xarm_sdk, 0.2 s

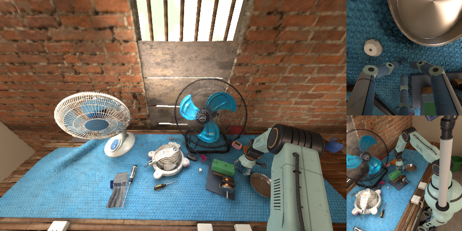R 491 -272 763, 0 0 -100, -58 82 0, 30, tips 0 -23 146, 20 11 146, -20 11 146. Base. Camera 58 211 1569, 80 1 -60, 1 -100 0
arm.set_servo_cartesian([490.6, -272.2, 763.5, 179.9, -0.2, -144.6])
arm.set_gripper_position(177)
arm.move_thumb(0.0, -23.2, 146.4)
arm.move_index(19.6, 11.5, 146.3)
arm.move_middle(-19.6, 11.1, 146.4)
base.move(0.0, 0.0, 0.0)

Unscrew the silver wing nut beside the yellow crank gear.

arm.set_servo_cartesian([491.6, -272.2, 810.5, 179.9, -0.2, -145.1])
arm.set_gripper_position(179)
arm.move_thumb(0.0, -23.0, 146.4)
arm.move_index(19.2, 11.3, 146.2)
arm.move_middle(-19.7, 11.5, 145.9)
